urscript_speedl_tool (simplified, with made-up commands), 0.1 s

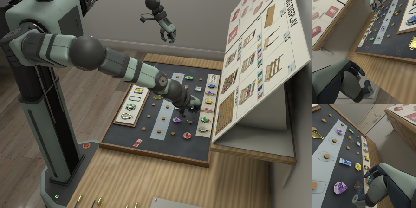R 100 752 806, 0 100 1, 77 0 64, 19, tips 13 17 90, 14 61 91, 5 37 62, -8 34 55. L 40 722 1304, 0 100 1, -80 0 61, 7, tips 15 -25 91, 15 -54 92, 5 -36 63, -8 -34 55. Base. Camera 805, -2 65 76, 100 3 0

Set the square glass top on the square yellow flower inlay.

right: speedl(in_tool([-0.006, 0.005, -0.005, 0.01, 0.01, 0.07]), a=5)
right: rq_move(194)
right: set_thumb([0.000, 0.000, 0.000])
right: set_index([0.000, 0.000, 0.000])
right: set_middle([0.000, 0.000, 0.000])
right: set_ring([0.000, 0.000, 0.000])
left: speedl(in_tool([0.000, 0.000, 0.000, 0.00, 0.00, 0.00]), a=5)
left: rq_move(231)
left: set_thumb([0.000, 0.000, 0.000])
left: set_index([0.000, 0.000, 0.000])
left: set_middle([0.000, 0.000, 0.000])
left: set_ring([0.000, 0.000, 0.000])
set_base([0.000, 0.000, 0.00])
